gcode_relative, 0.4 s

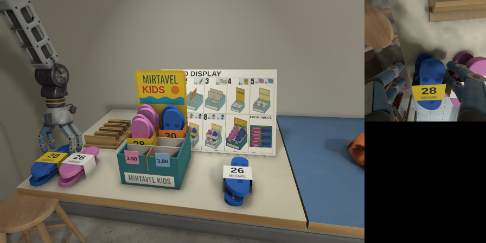R 501 361 48, -8 -15 -99, 87 -48 0, 89, tips 18 -52 147, 18 53 147, -18 52 147, -18 -52 147. Base. Camera 729 -498 475, 22 89 -41, 97 -25 -4

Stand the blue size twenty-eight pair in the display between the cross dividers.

G91 G1 X0.0 Y0.0 Z0.0 A0.0 B0.0 C0.0 S71.6
M100 (thumb) 0.0 11.9 0.0
M100 (index) 0.0 -8.0 0.0
M100 (middle) 0.0 -9.2 0.0
M100 (ring) 0.0 8.0 0.0
